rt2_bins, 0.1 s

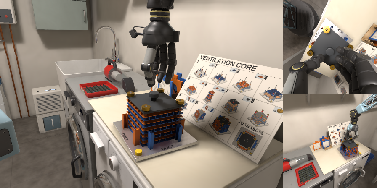R 579 -170 232, 0 0 -100, 99 16 0, 34, tips 0 -30 176, 30 28 178, 0 27 178, -30 27 178. Base. Camera 92 -519 402, 71 60 -36, 65 -76 3

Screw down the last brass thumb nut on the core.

0 129 124 128 128 128 160 198 128 128 128 128 128 128 128 128 128 128 128 128 128 128 128
